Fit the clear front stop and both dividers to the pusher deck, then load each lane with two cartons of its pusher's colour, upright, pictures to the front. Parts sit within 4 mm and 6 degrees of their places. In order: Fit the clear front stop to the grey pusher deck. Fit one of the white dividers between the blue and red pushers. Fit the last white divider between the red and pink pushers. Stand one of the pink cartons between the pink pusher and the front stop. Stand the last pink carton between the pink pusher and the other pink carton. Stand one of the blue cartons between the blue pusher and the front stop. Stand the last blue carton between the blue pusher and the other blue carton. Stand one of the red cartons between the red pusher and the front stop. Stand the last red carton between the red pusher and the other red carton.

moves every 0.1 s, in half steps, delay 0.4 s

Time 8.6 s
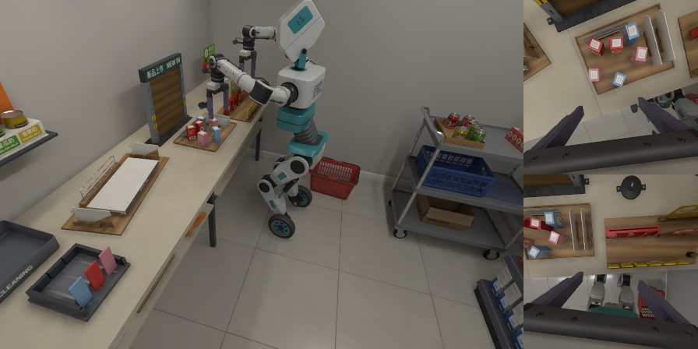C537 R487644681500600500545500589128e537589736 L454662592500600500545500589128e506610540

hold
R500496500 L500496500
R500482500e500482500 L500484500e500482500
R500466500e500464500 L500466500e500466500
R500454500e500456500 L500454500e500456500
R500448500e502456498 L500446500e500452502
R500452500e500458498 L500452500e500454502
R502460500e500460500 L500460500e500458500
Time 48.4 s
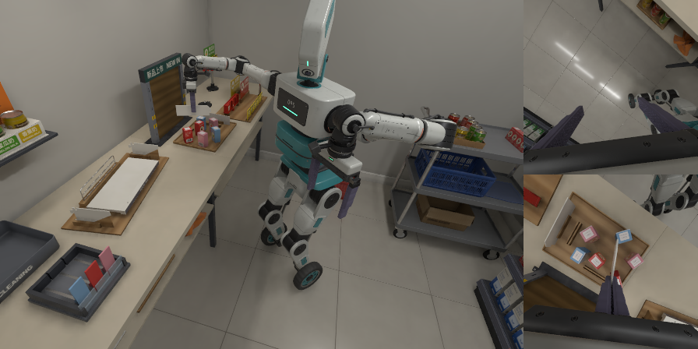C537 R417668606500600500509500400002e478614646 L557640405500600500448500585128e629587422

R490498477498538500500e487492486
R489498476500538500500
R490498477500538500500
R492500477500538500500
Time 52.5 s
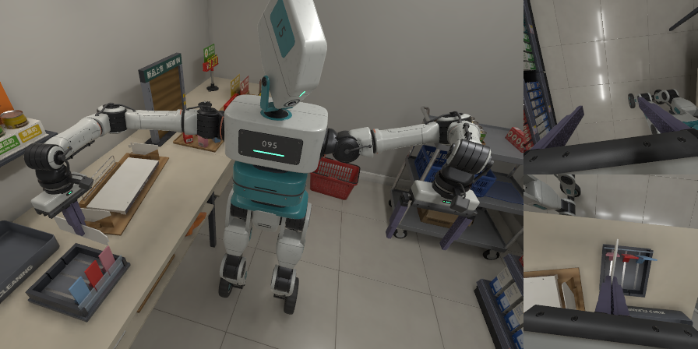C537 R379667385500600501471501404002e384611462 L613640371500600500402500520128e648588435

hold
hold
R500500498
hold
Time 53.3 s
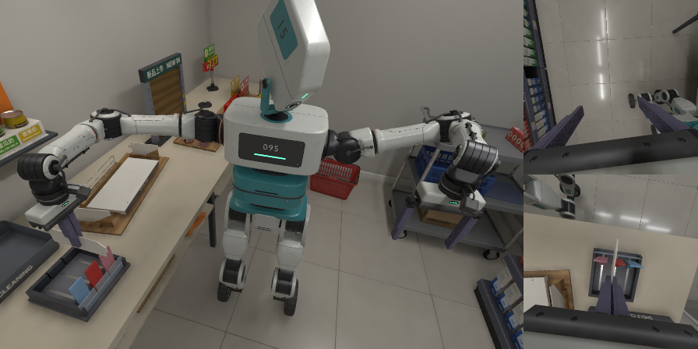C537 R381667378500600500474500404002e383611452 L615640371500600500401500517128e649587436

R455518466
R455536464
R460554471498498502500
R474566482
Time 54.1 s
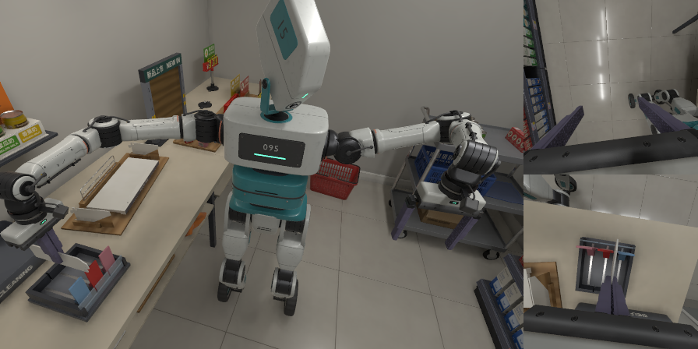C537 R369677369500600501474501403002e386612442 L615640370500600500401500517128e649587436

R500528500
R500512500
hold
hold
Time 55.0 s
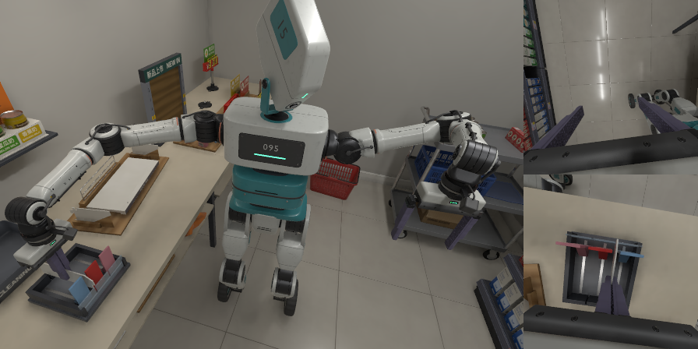C537 R368694369500600500475500403002e386619441 L615640370500600500401500517128e649587436

R502510502
R500514500
R500516500
R500516500
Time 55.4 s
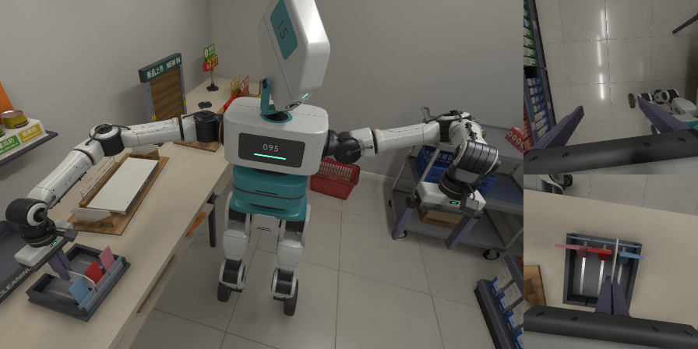C537 R369695369500600501474501404002e386619441 L615640370500600500401500517128e649587436

hold
R500502500
hold
hold
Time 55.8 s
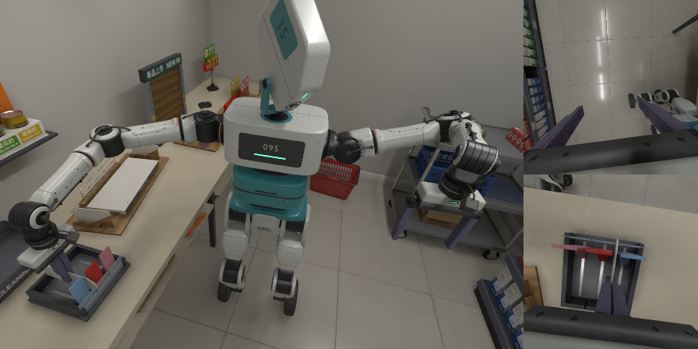C537 R369698369500600501474501404002e386620440 L615640370500600500401500517128e649587436

R500510500
R500518500
R500524500
R500522500
R500518500
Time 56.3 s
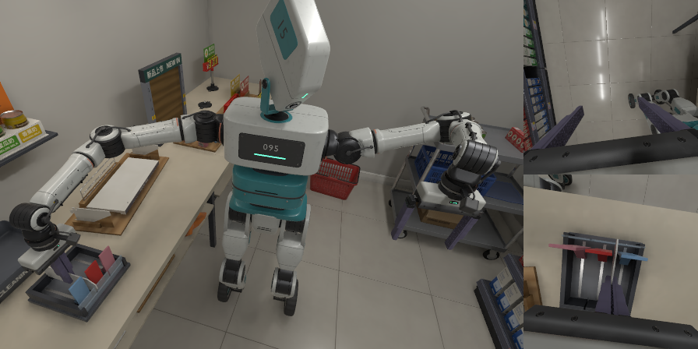C537 R369699369500600501474501404002e386620440 L615640370500600500401500517128e649587436

R500512500
R500506500
hold
hold
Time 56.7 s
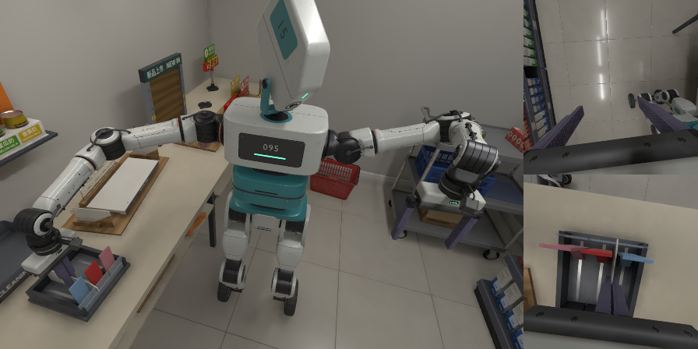C537 R369704369500600501474501403002e387622440 L615640370500600500401500517128e649587436

R500504500500500500511
hold
hold
hold
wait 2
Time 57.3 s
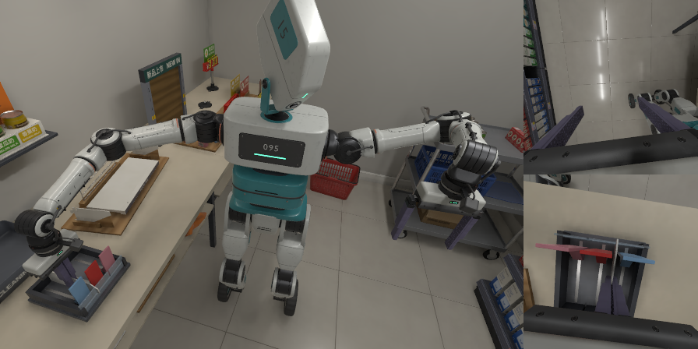C537 R369704369500600501474501404002e387622440 L615640371500600500401500517128e649587436

R498492500
R498480500
R500458500
R500432500
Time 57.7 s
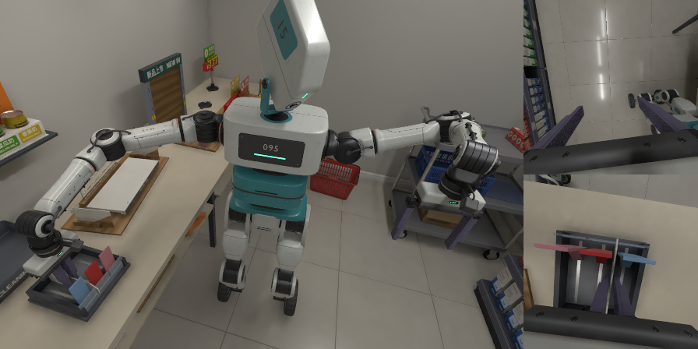C537 R369705369500600501474501403013e387622440 L615640370500600500401500517128e649587436

R500412500
R500400502e498462502 Le500500500
R498416525502494500503
R498448564502482498500
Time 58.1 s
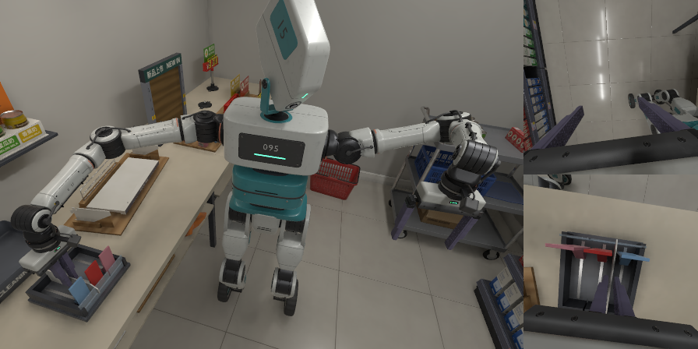C537 R369696369500600501474501404013e386619441 L615640370500600500401500517128e649587436

R497478594500474498500
R495492605500470500500
R496500609500468500500
R498502608502468498500
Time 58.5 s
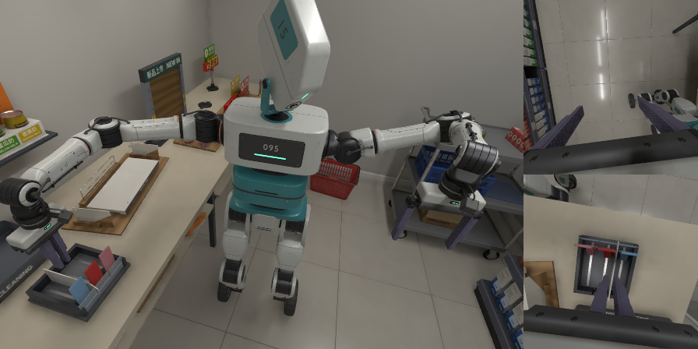C537 R369679372500600501477501403013e385614443 L615640370500600500401500517128e649587436

R498504608502468498500
R496504609502468498500
R496502609502468500503
R498502608500470500500e528516597 Le500500500
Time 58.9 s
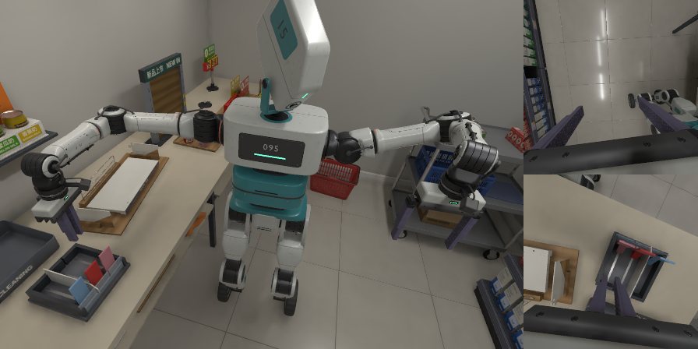C537 R368678395500600500500500400016e381615466 L615640370500600500401500517128e649587436

R498502608500470498500e536520597
R496502609502468498500e541516590
R495502603502470500500e543508579
R497502594502472500500e546510573
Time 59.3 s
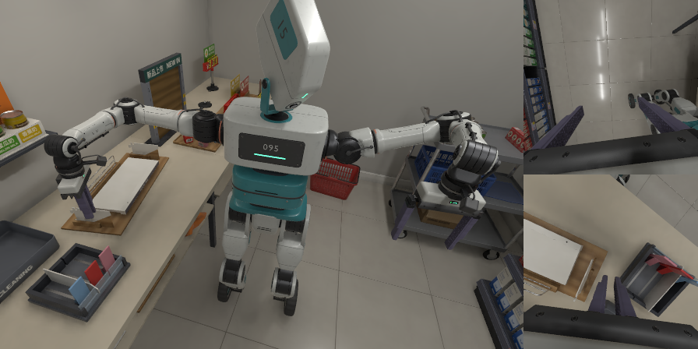C537 R368678419500600500524500403016e384617489 L615640370500600500401500517128e649587436

R498500576502478500500
R497502551502486500500
R499502527500492500500
R499500508
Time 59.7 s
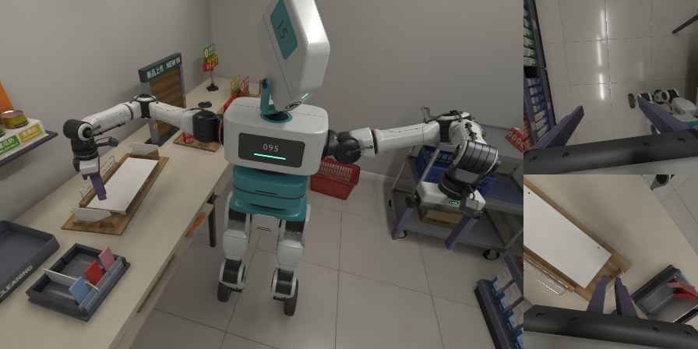C537 R367678442500600500545500411019e393620509 L615640370500600500401500517128e649587436

hold
R500500500
hold
B498500497
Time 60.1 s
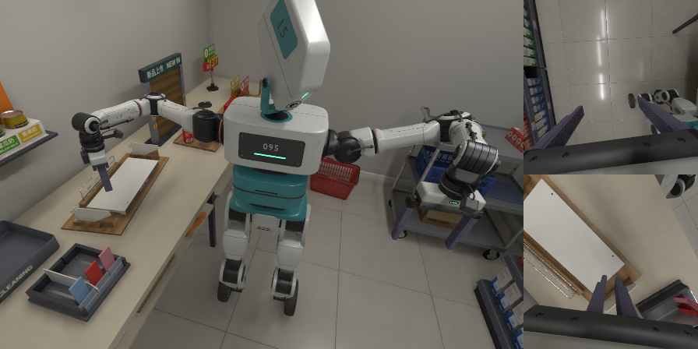C537 R367679452500600500554500416019e400621518 L615640370500600500401500517128e649587436

B493500490
B485500480
B477501469
R499500504 L498498502 B470501458
B463502449
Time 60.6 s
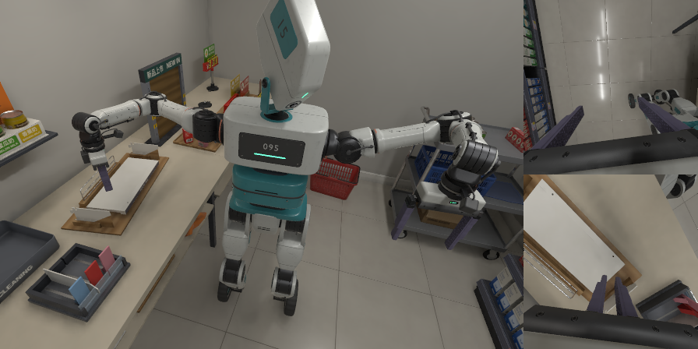C537 R367679453500600500553500415019e401621521 L614640370500600500402500518128e649587435

R500500502 B458502441
L500500500 B453503434
B449503429
R500500502 B446504425
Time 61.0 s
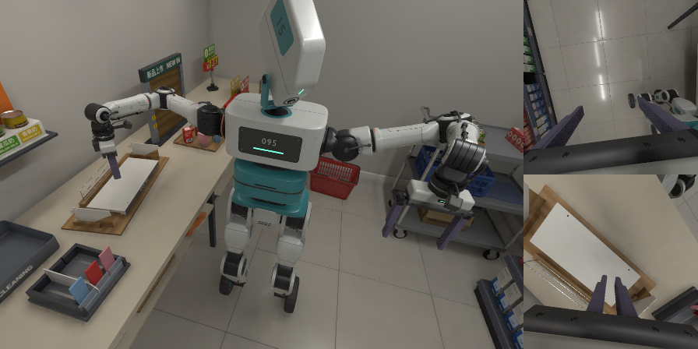C537 R368679475500600500546500411019e407621538 L608640371500600500403500526128e647587433

L500498500 B445504422
B445504422
B445504423
B446504425
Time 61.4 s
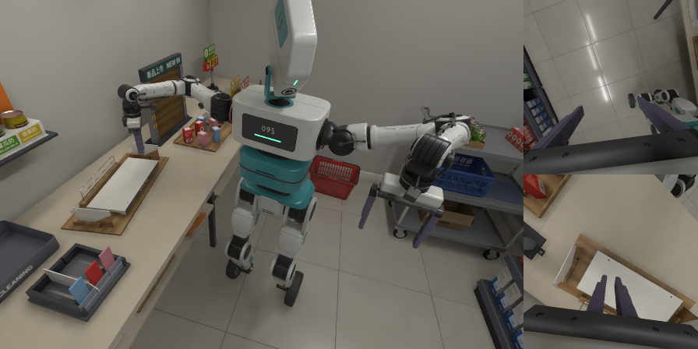C537 R377679525500600500528500404019e428621579 L592640375500600500410500544128e643587428

R502498500 B449504428
B453503434
B458502441
R498500498 B464502449
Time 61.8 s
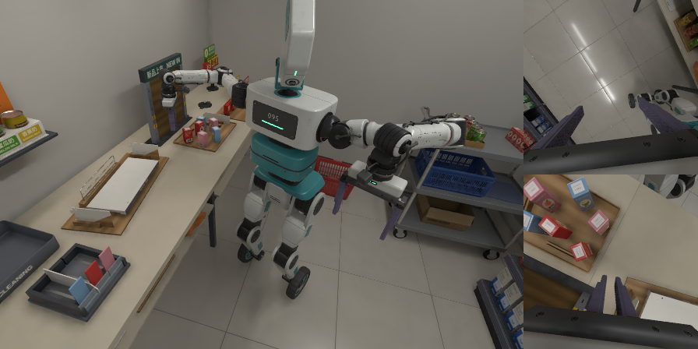C537 R401679580500600500504500400019e464621621 L574639385500600500423500564128e637586424

R498500498 L500502500 B470501458
B477501467
L500500498 B485500478
R497500496 L500500498 B493500489
